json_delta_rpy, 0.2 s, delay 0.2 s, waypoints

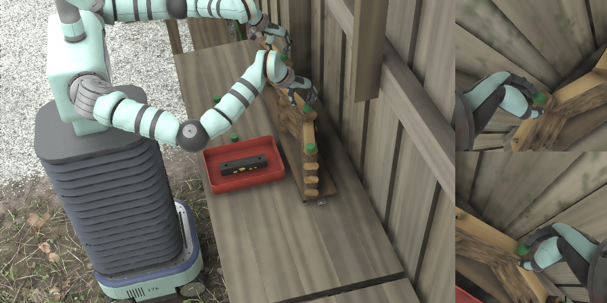R 641 -279 235, 0 0 -100, 100 0 0, 30, tips 13 18 105, 20 61 106, 6 61 106. L 643 -9 236, 0 0 -100, -100 1 0, 30, tips 13 -18 105, 21 -61 106, 6 -61 105. Base. Camera 285 -1520 1372, 6 70 -72, 97 -20 -11

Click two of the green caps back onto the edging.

{"right": {"position": {"x": -5.6, "y": 0.7, "z": -16.7}, "rotation": {"roll": 0.4, "pitch": 0.2, "yaw": 0.3}, "grip": 0.39, "thumb": {"thumb_x": -0.2, "thumb_y": -0.5, "thumb_z": 0.0}, "index": {"index_x": 0.0, "index_y": -0.9, "index_z": 0.0}, "middle": {"middle_x": 0.0, "middle_y": 0.4, "middle_z": 0.0}}, "left": {"position": {"x": -5.9, "y": 0.7, "z": -16.7}, "rotation": {"roll": 0.0, "pitch": 0.2, "yaw": 0.0}, "thumb": {"thumb_x": -0.1, "thumb_y": -0.2, "thumb_z": 0.0}, "index": {"index_x": 0.0, "index_y": 0.4, "index_z": 0.0}, "middle": {"middle_x": 0.0, "middle_y": 0.4, "middle_z": 0.9}}, "base": {"forward": 0.2, "left": 0.1, "turn_left": 0.0}}
